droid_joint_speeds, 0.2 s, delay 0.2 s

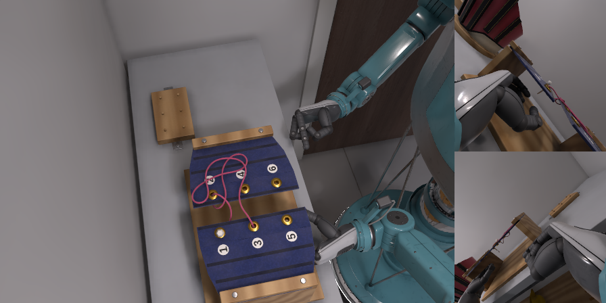R joints -23 27 -18 99 7 28 96, 351 -156 813, 45 89 0, 89 -45 1, 0, tips 21 44 80, 18 47 124, 6 44 74. L joints 35 21 -94 87 111 78 26, 462 24 835, 73 -68 5, -69 -73 0, 14, tips 17 -26 107, 17 -67 107, 6 -44 75. Torso joints 303. Base. Camera 636 326 1674, -11 -51 -85, -97 25 -3

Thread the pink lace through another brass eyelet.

[0.01, 0.00, -0.01, -0.02, 0.00, 0.01, 0.00, 1.00, 0.000, 0.000, 0.000, 0.000, 0.000, 0.000, 0.000, 0.000, 0.000, 0.12, -0.15, 0.07, -0.37, -0.12, -0.11, 0.36, 0.84, 0.000, 0.000, 0.000, 0.000, 0.000, 0.000, 0.000, 0.000, 0.000, 0.004, 0.000, 0.000, 0.00]
